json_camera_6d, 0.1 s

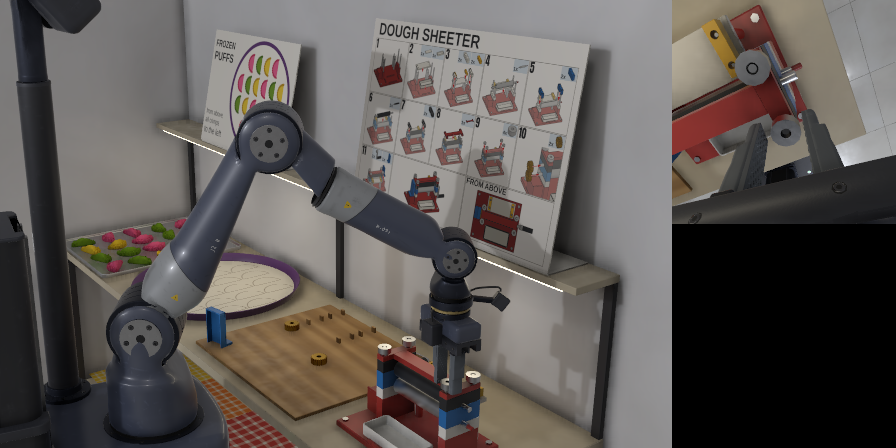R 184 258 1508, 0 95 31, 45 27 -85, 34. Base. Camera 1669, 0 -95 -31
{"arm": {"position": [0.184, 0.258, 1.508], "rotation": [0.894, -0.141, 0.425, 0.448, 0.274, -0.851], "gripper": 0.034}, "base": [0.000, 0.000, 0.000]}

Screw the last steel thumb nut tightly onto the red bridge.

{"arm": {"position": [0.183, 0.258, 1.507], "rotation": [0.542, -0.260, 0.799, 0.840, 0.166, -0.516], "gripper": 0.034}, "base": [0.000, 0.000, 0.000]}
